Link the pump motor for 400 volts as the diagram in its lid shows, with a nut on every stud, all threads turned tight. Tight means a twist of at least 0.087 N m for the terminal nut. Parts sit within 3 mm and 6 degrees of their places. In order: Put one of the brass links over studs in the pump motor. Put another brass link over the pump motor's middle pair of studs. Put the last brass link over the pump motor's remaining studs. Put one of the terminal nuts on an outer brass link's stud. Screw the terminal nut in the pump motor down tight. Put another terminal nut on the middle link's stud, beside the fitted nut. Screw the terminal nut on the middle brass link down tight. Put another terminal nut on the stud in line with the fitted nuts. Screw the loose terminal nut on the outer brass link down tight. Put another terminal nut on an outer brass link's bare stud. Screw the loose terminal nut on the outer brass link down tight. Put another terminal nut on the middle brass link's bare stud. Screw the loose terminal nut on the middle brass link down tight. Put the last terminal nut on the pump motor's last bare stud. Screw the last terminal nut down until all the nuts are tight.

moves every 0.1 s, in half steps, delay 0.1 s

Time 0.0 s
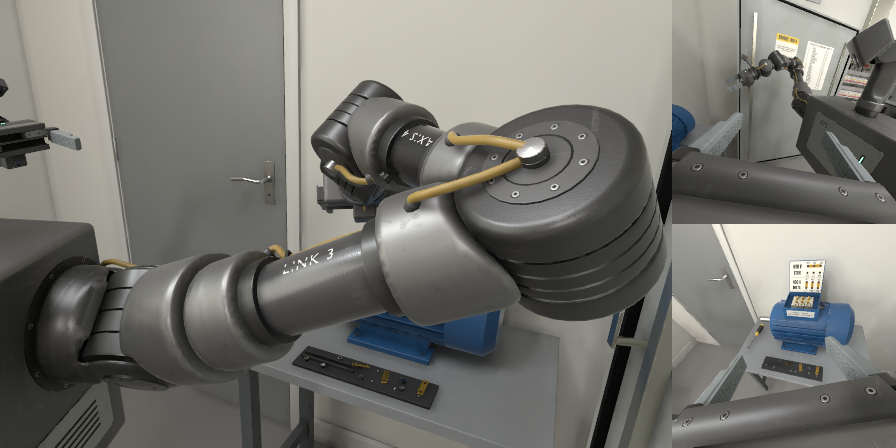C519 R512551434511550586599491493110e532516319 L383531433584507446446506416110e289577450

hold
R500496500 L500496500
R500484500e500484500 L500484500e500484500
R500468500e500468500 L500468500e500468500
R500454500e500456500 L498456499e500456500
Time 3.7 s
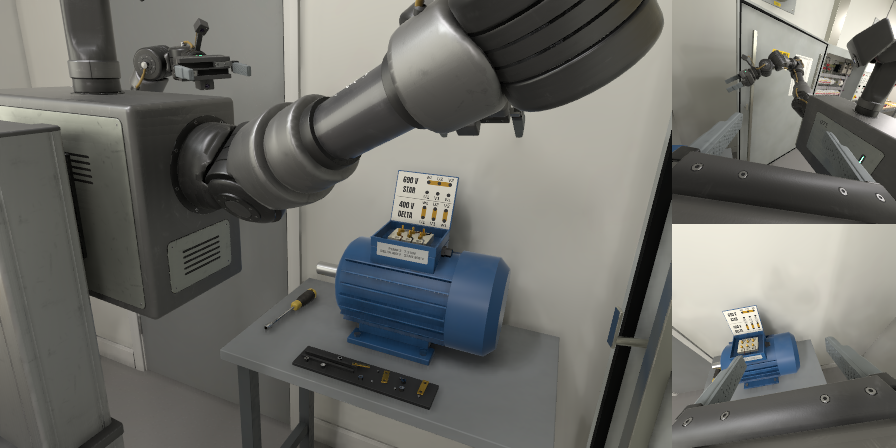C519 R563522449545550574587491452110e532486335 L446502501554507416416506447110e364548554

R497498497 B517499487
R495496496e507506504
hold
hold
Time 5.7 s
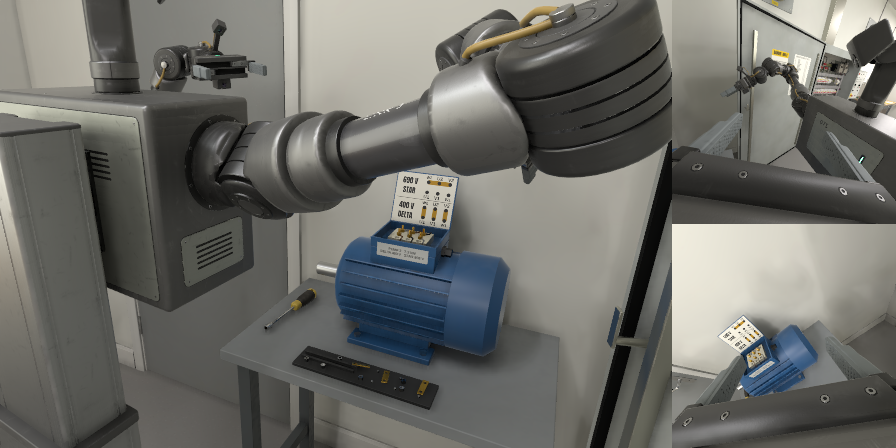C519 R569539451540556573564540434110e544502339 L448502503553507415415506448110e370548559

R502590523520536563500e546564529
R494598530518536567500e548568538
R483604535515538570500e550572546
R473608540512540571500e550576555
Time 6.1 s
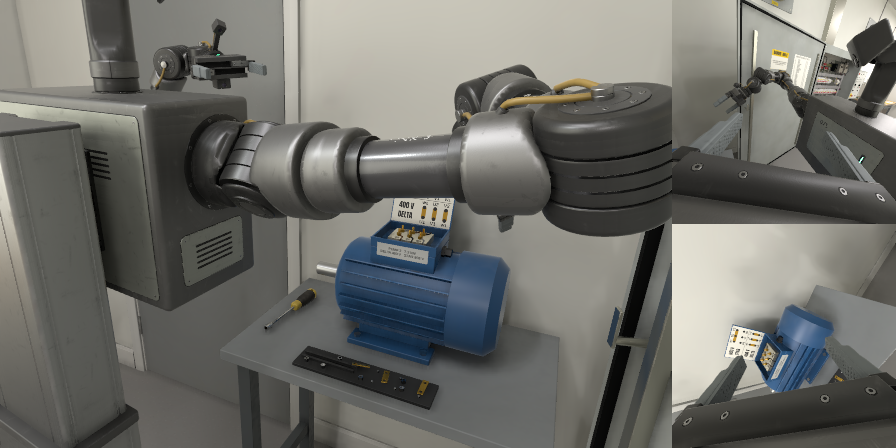C519 R568559457530563571519570431110e554516346 L448502503553507415415506448110e370548559

R462612544508542572500e549574565
R450614547504542571500
R440612546499542568500
R432610546495542565500e537562588
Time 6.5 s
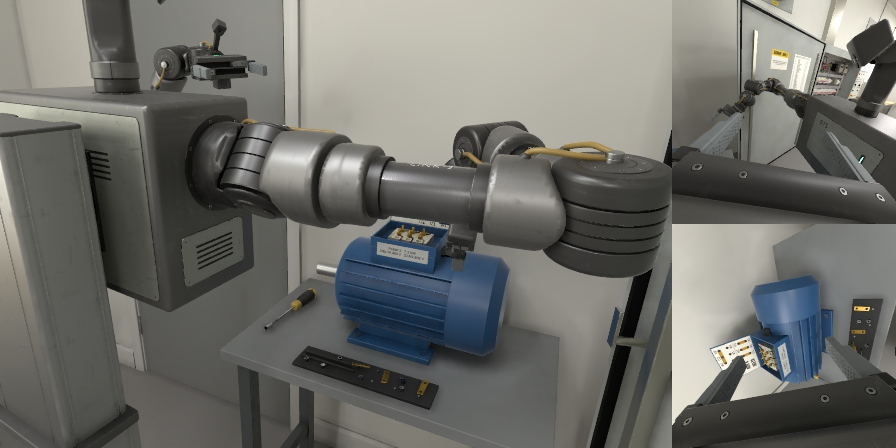C519 R558583467516573567461567436110e564531361 L448502503553507415415506447110e370548559

R425606542490544561500e533552596
R424596538486542554500e527542600
R420594530483542549500e520540605
R421588525481540542500e513534607
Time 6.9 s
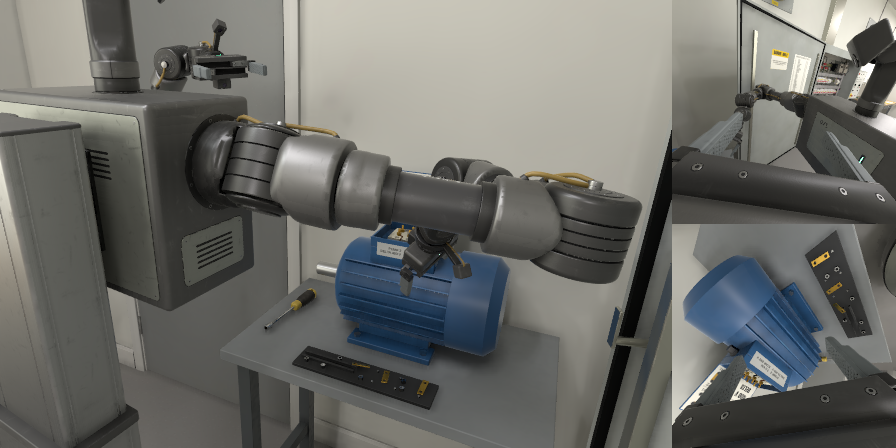C519 R540607476502584555418533453110e569541382 L448502503553507415415506448110e370548559

R425580517478540536500e511524606
R435572510478540529500e504518602
R443566506478538521500e500512603
R451560499479536515500e495506598
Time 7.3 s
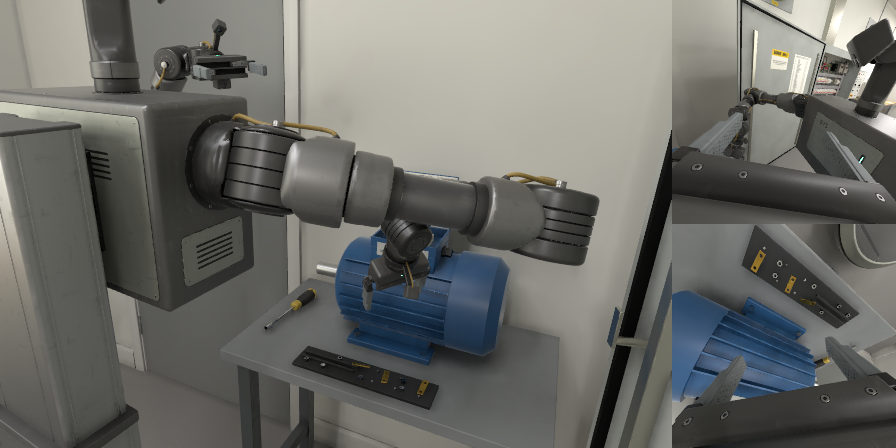C519 R528621478499590543405512472110e570546404 L448502503553507415415506448110e370548559

R459552498483534510500e490498593
R470544494484532506500e486496585
R481536493485530500500e487494579
R487532493488528499500e483494572
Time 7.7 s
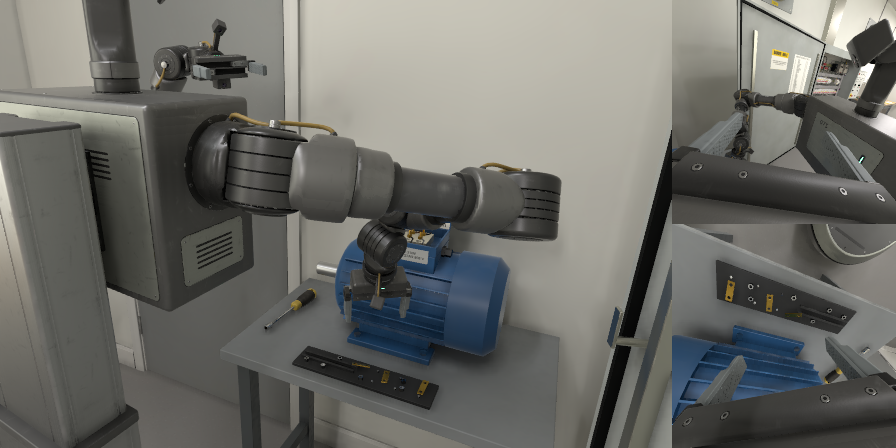C519 R521631477504595531400506497110e568545422 L448502503553507415415506448110e370548559

R493526494493524496500e486488562
R500520494493520496500e484486554
R503516495495518495500e488486546
R503512495497514495500e486490538
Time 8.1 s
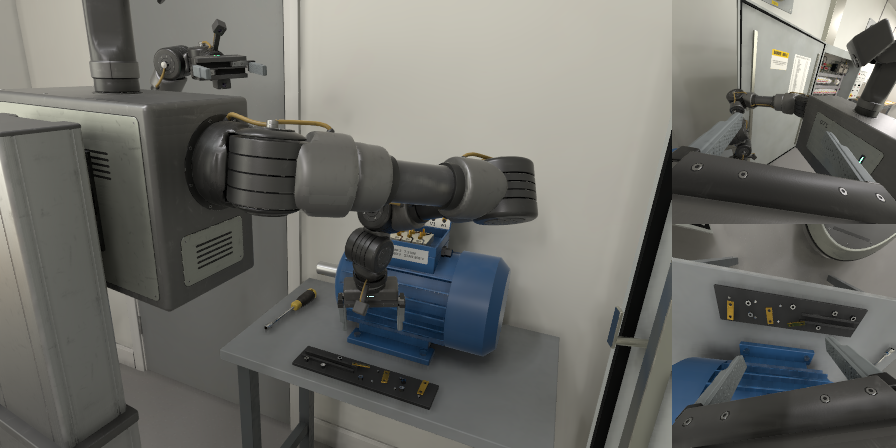C519 R521635476511596526401508510110e565543434 L448502503553507415415506448110e370548559

R503508497497510495500
R503504497499508498500
R502502499
hold
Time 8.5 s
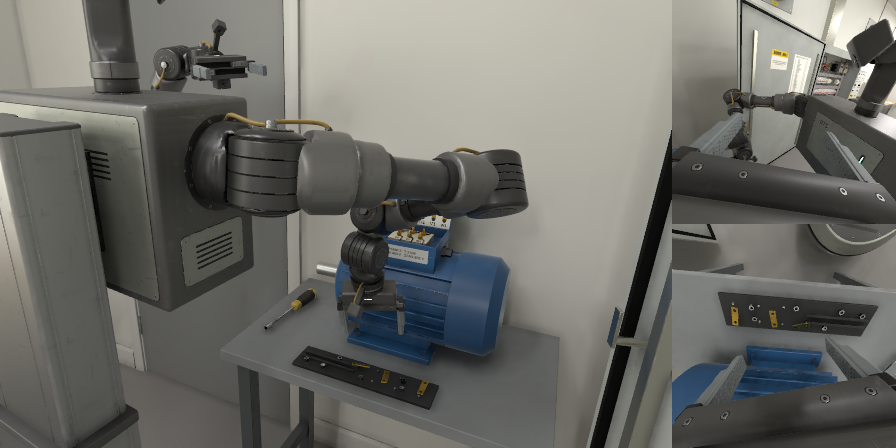C519 R522636475514596524402511516110e563542437 L448502503553507415415506448110e370548559

hold
hold
R500502500500500500460
R504516499502502501460
R511534497503506503460
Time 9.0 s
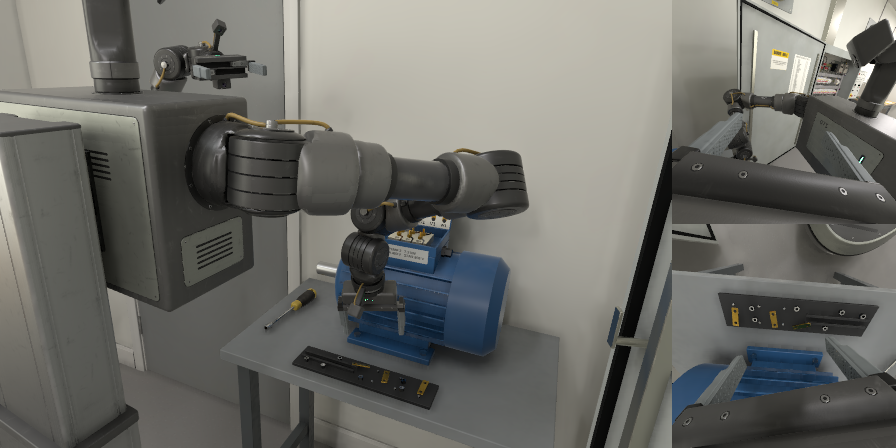C519 R522637475514596524402511516109e563544436 L447502503553507415415506448110e370548559

R522556495506510508460
R529572493510510509460e514548425
R529572493510510509460
R524558494509508506464
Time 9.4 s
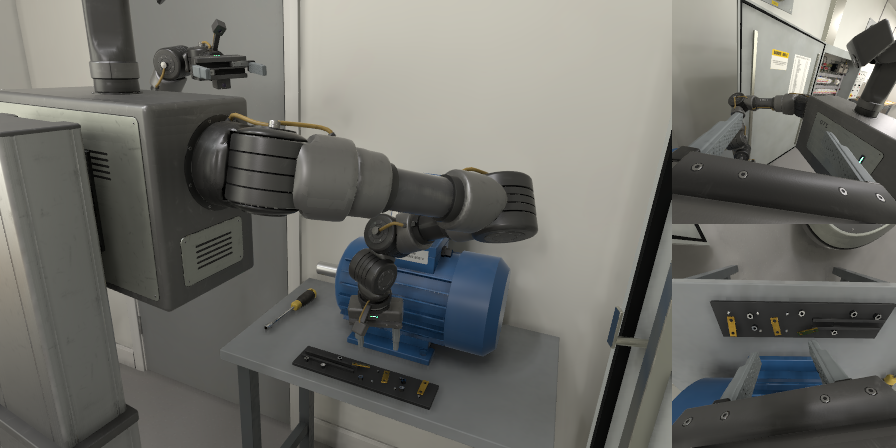C519 R526649474511595528403505523052e566553424 L448502503553507415415506448110e370548559

R515540498505506505500
R509522498503504503500
R502510499
hold
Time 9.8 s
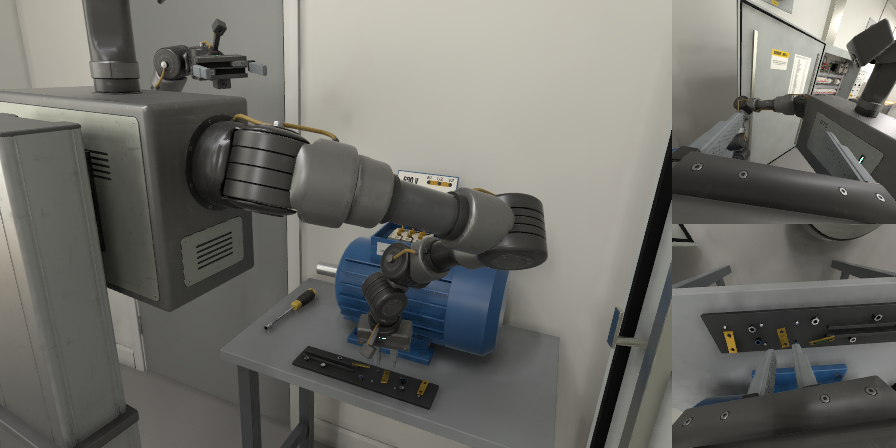C519 R529657474510595531404501527023e566556418 L448502503553507415415506448110e370548559

hold
R500500500
R499502502
R500516506
R502530509501500502500
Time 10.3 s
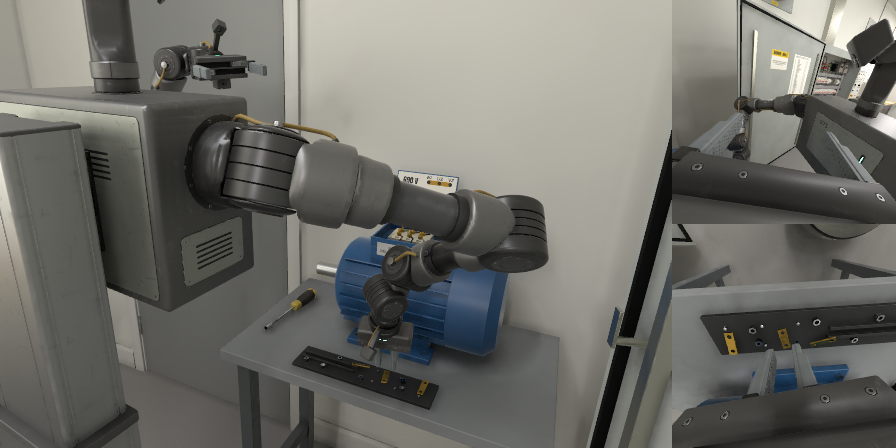C519 R529657474510595531404501527023e566557419 L448502503553507415415506448110e370548559

R503536511
R503534511
R501528511
R500522506
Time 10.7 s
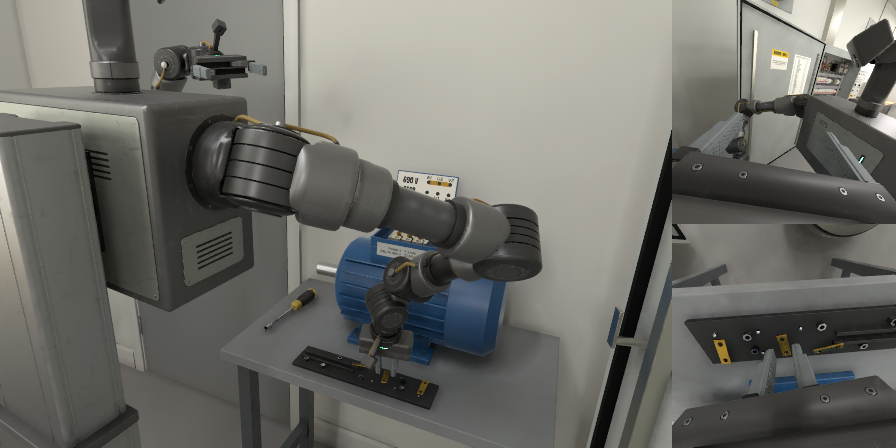C519 R530665476508595531404500527023e564562420 L448502503553507415415506448110e370548559

R501512504
R501506502
R501502502500500500486
hold
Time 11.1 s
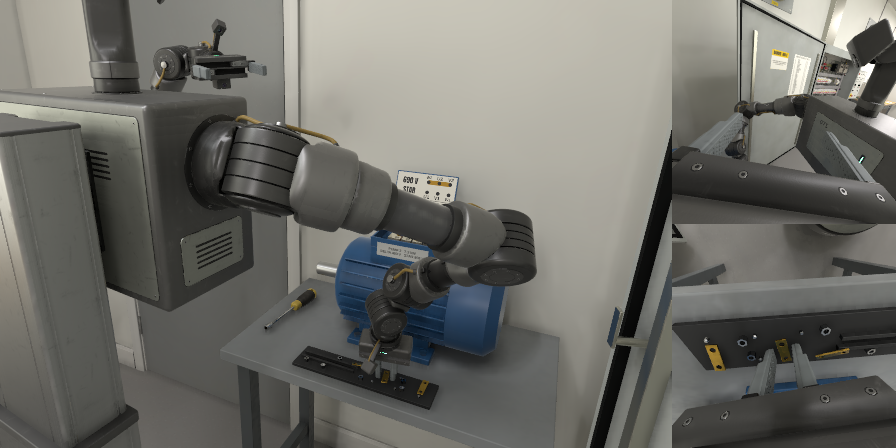C519 R530667477509595531404500527023e563563420 L447502503553507415415506448110e370548559

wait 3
R498502499
hold
hold
R498482499e505484505
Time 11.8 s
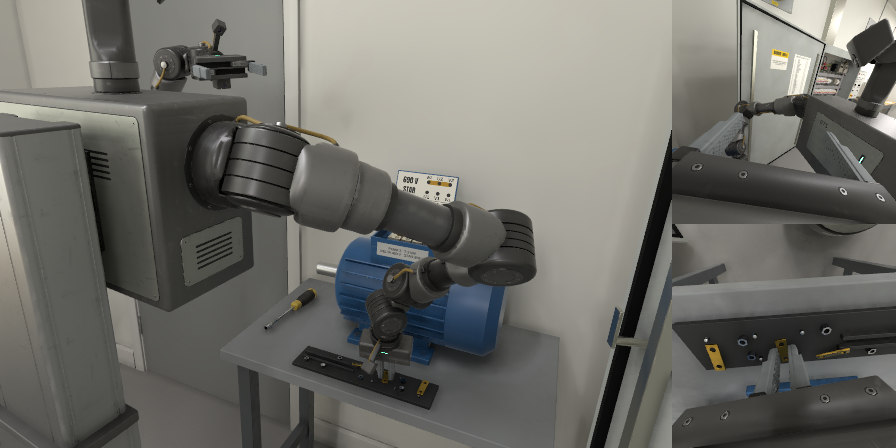C519 R530667477509595531404500527013e563563420 L448502503553507415415506448110e370548559

R500460500
R503430503499502498500
R503412505497504495500
R504398507496506493500e508436533
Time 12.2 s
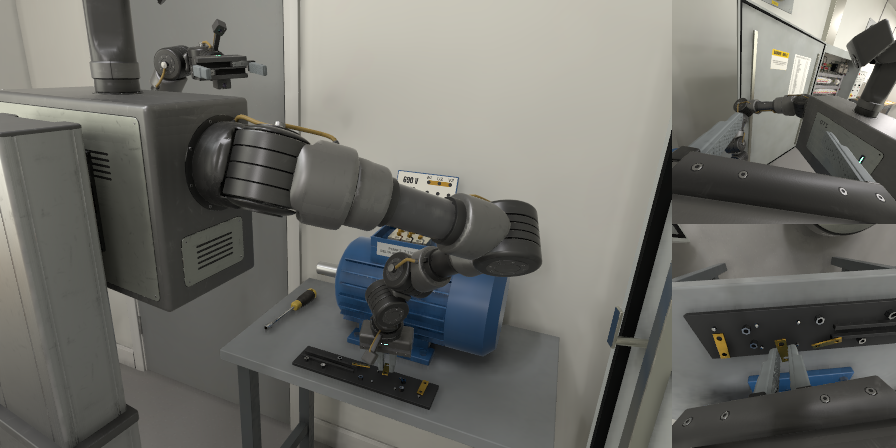C519 R531654477510595531404501528013e566555421 L448502503553507415415506448110e370548559

R506394510494506490500e506426547
R509394515494506490500e501426550
R511394520e498420539
R515396523497504495500
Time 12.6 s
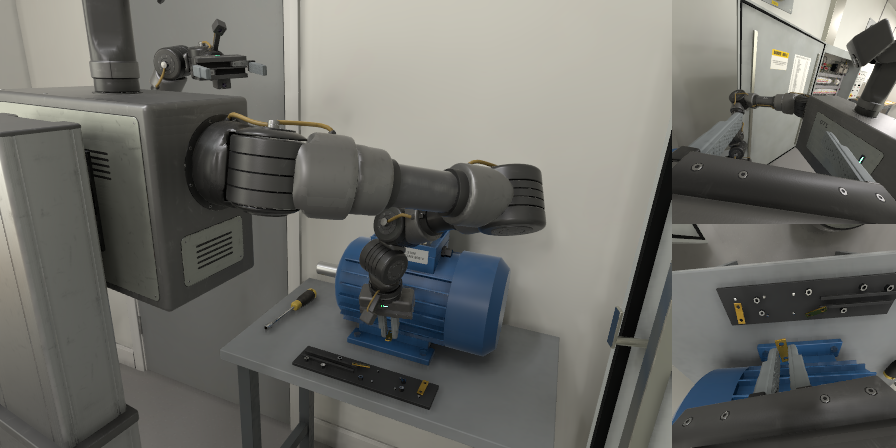C519 R532635480516595528405507531013e567539429 L448502503553507415415506448110e370548559

R516396527
R515396531501502498500e496420515
R516396535e491404512
R518400540500502500500e490410506
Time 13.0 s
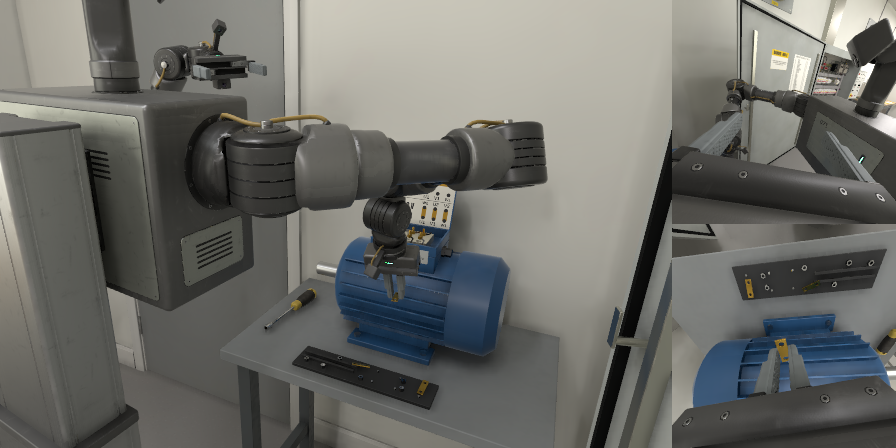C519 R535610486518594528406509533013e566522432 L448502503553507415415506448110e370548559

R521404545502502501500e490426499
R524414556502504501500e491444502
R532426566501504502500e486458513
R539444581503506505500e484472523
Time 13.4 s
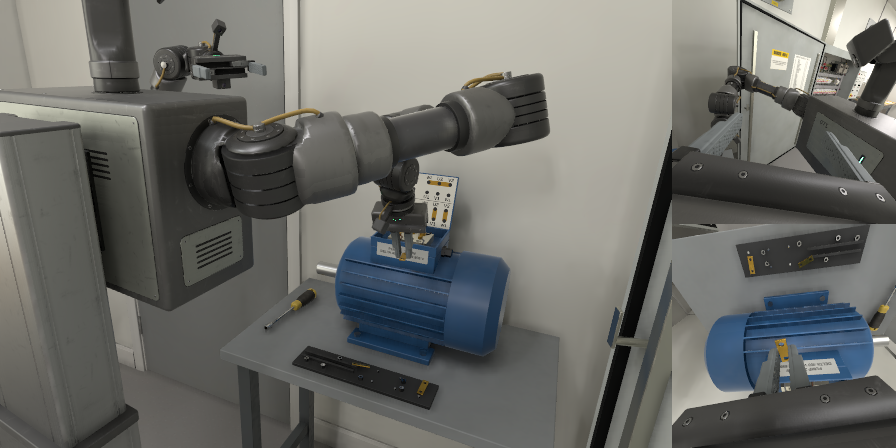C519 R541592498518594528407507535013e563509433 L448502502553507415415506448110e370548559

R542464590503508505500
R543486594503508505500
R543498594503508505500
R539506581503508503500
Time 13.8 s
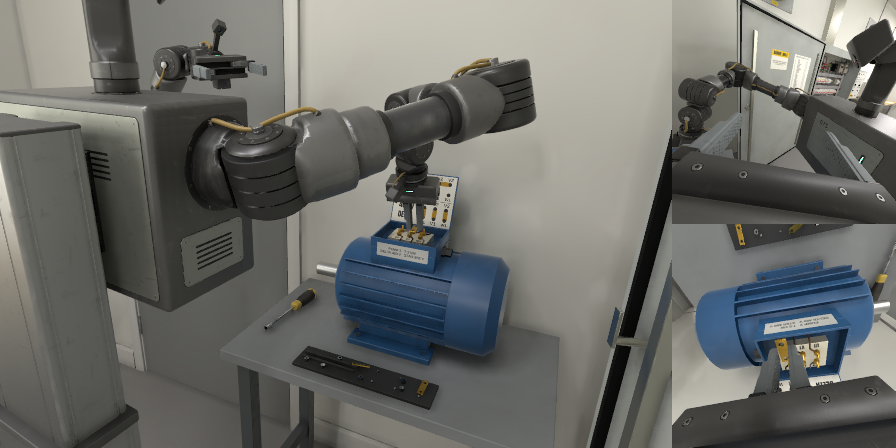C519 R549587515516595528408503540013e559508442 L448502503553507415415506448110e370548559

R531508564503506503500
R520510541501504502500
R511510521
R504506509
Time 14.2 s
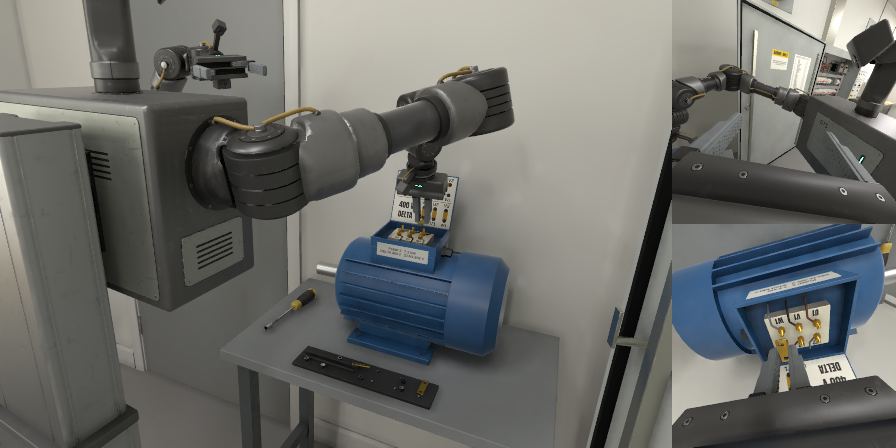C519 R554589527514595528410501543013e556511449 L448502503553507415415506448110e370548559

Re498494501
hold
hold
R500510500
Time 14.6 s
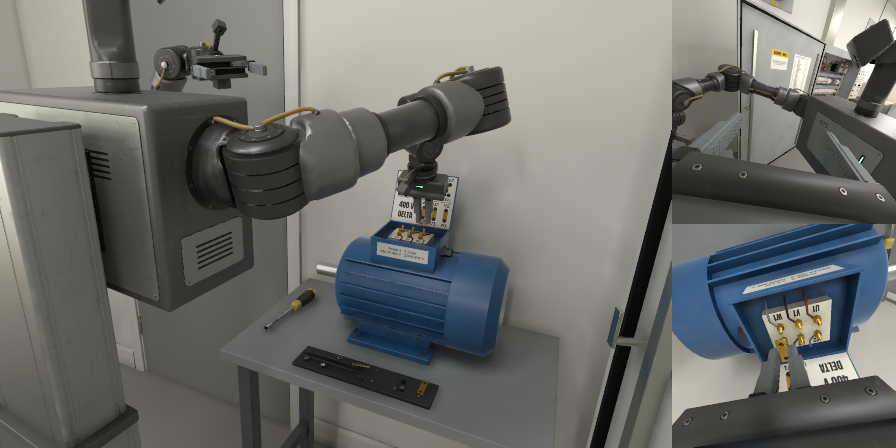C519 R555589527515595529410501543013e556510449 L448502503553507415415506448110e370548559

R500518500
R500522500
R500522500
R500520500
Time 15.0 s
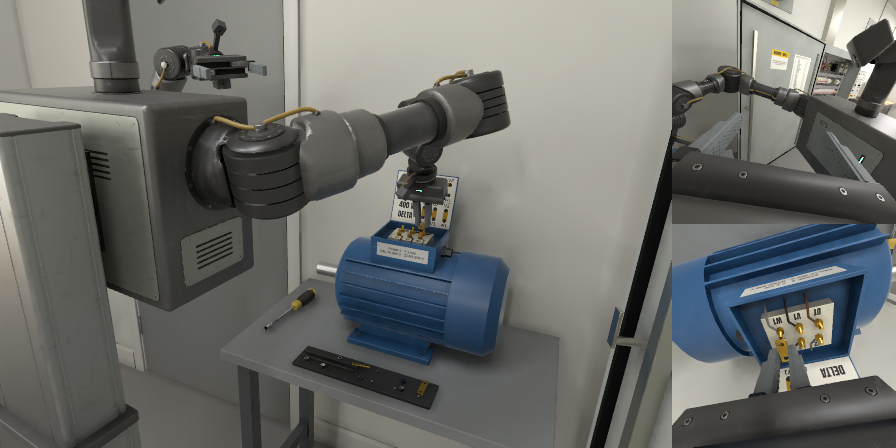C519 R555593528514595529410501543013e556513450 L448502503553507415415506448110e370548559

R500518500
R500514500
R500512500
R500508500
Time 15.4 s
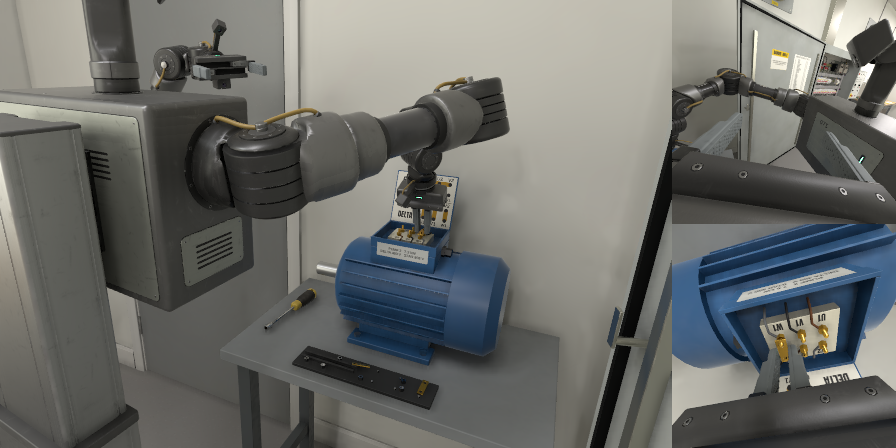C519 R555597528514595529410501543013e556515450 L448502503553507415415506448110e370548559

R500506500
hold
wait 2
R500502500499500502510
R500502500499500502505
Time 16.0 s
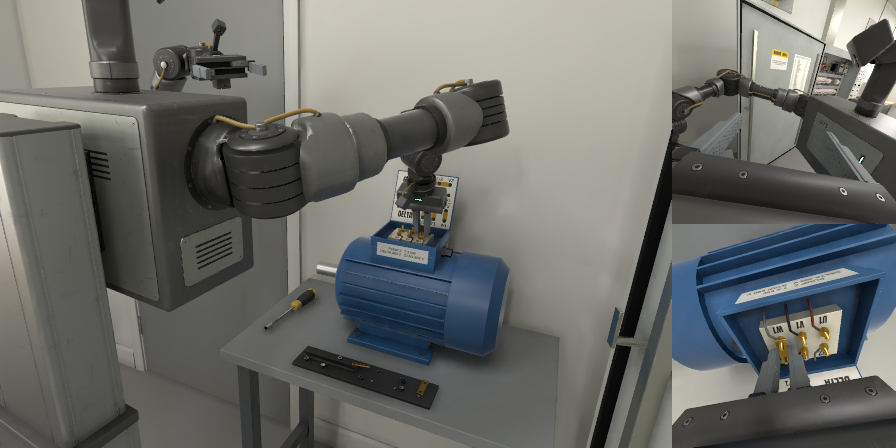C519 R555597528514595529410501543013e556515450 L448502503553507415415506448110e370548559

hold
hold
hold
hold
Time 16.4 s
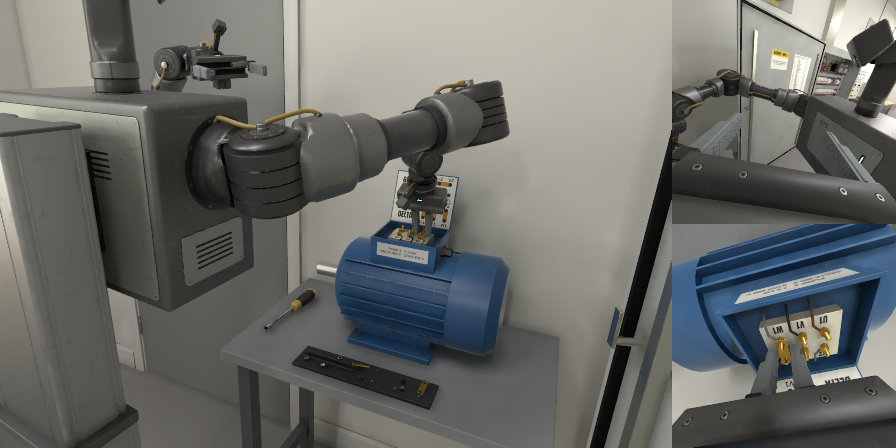C519 R555598528514595529410500543018e556515450 L448502503553507415415506448110e370548559

R499490498
R499472496
R496458476501500498500
R488456445501500496500
R483466417499500496500e527468437
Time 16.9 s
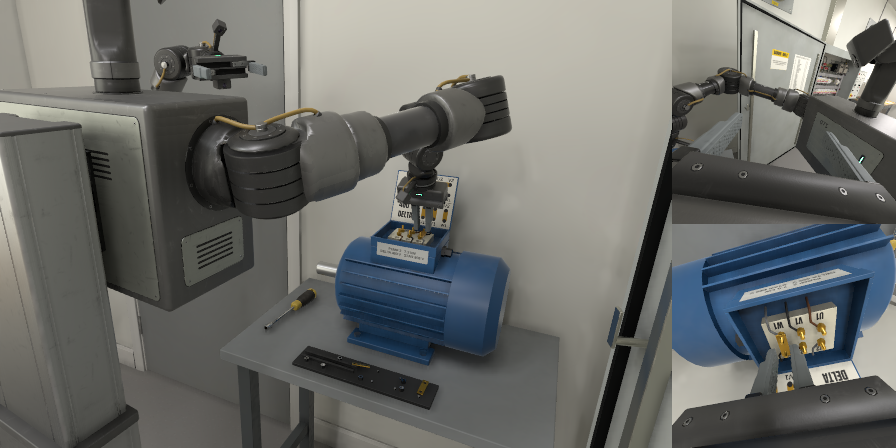C519 R554592524515595529410501543018e558511445 L448502503553507415415506448110e370548559

R481478400498500493500
R481498393497500495505
R481514393497500495500
R483534400497502495500
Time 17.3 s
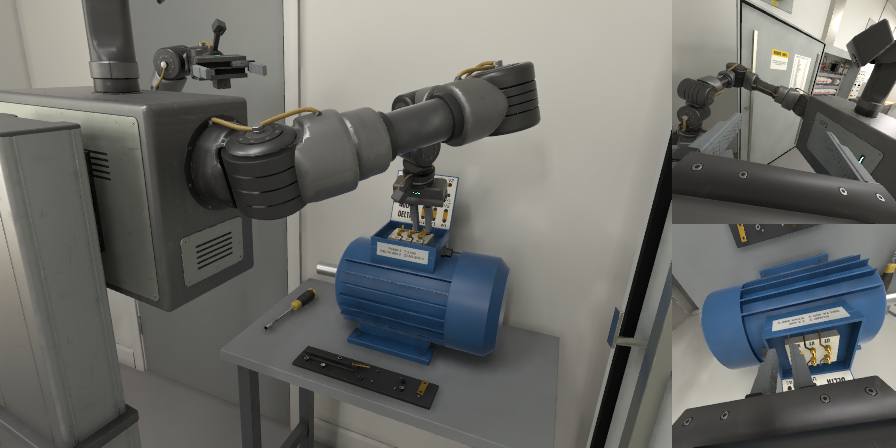C519 R550589503519594528410505543018e564509431 L447502503553507415415506448110e370548559

R487552408497502497500e518522455
R489568416496502499500
R493578426496504499500
R495586434496504499500
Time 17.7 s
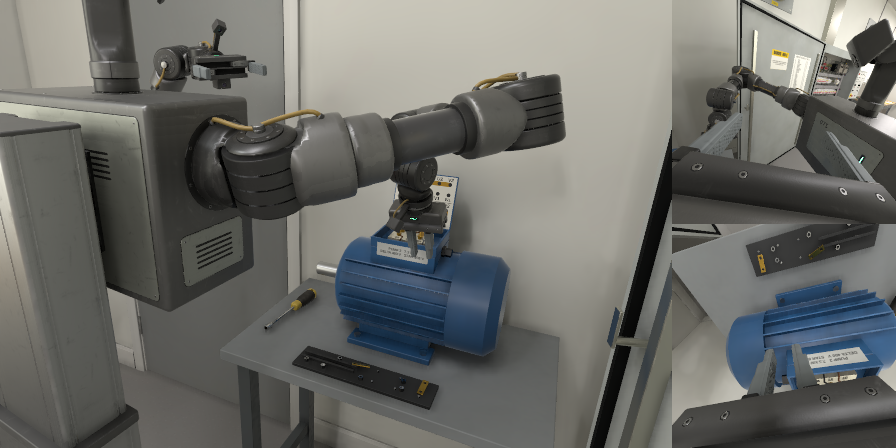C519 R547600485521594526411508545023e568516422 L447502503553507415415506448110e370548559

R496594443498504499500
R499596450500504500500
R500596452502504501500e508562469
R501596457504504499500
